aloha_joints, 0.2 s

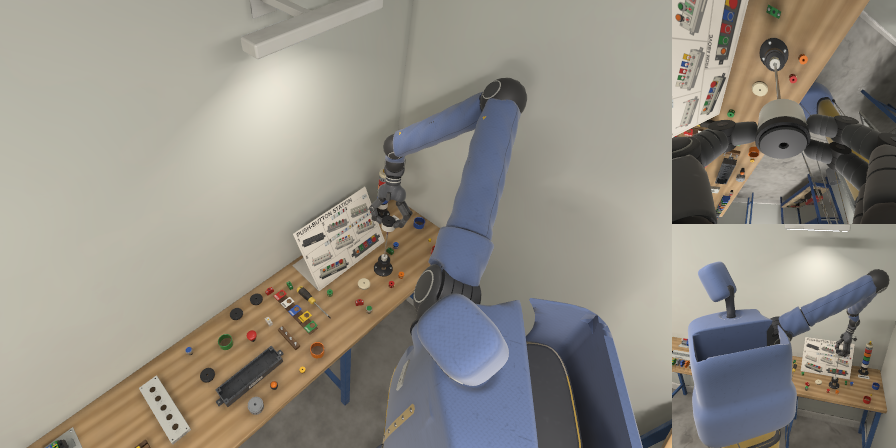R joints 24 122 -71 108 -44 37 -78, 242 -798 1115, -2 36 -93, -97 22 11, 48, tips 0 -38 163, 15 32 160, -15 33 160. Torso joints 894. Base. Camera 220 346 2386, 14 -65 -75, -98 -19 -1
[0.424, 2.136, -1.237, 1.884, -0.768, 0.647, -1.357, 0.32, 0.000, -0.038, 0.163, 0.015, 0.032, 0.160, -0.015, 0.033, 0.160, 0.894, 0.000, 0.000, 0.000]

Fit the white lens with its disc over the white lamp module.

[0.437, 2.122, -1.250, 1.882, -0.770, 0.629, -1.358, 0.22, 0.000, -0.032, 0.161, 0.015, 0.028, 0.159, -0.015, 0.029, 0.158, 0.892, 0.000, 0.000, 0.000]
